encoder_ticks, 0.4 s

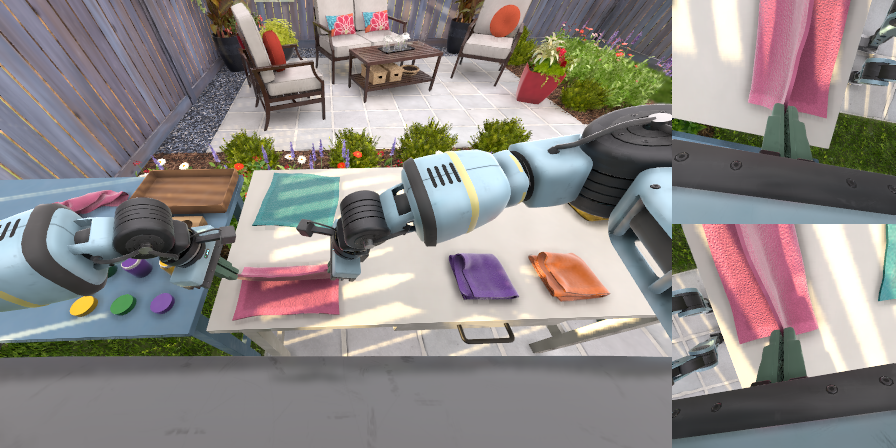R joints 115 18 -113 111 -104 55 6, 412 7 887, 12 24 -96, 99 1 13, 3. L joints 82 65 -77 127 -107 71 -30, 395 236 888, 12 -24 -96, -99 1 -12, 3. Torso joints 453. Base. Head 0 52. Camera 161 0 1361, 62 0 -78, 0 -100 0
3359,2255,762,3316,869,2672,2120,3,2985,2787,1170,3493,835,2855,1703,3,453,0,0,2048,2047,2634

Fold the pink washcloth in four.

3321,2239,720,3416,637,2712,2313,4,2901,2843,1138,3597,640,2770,1787,4,453,0,0,2048,2049,2634
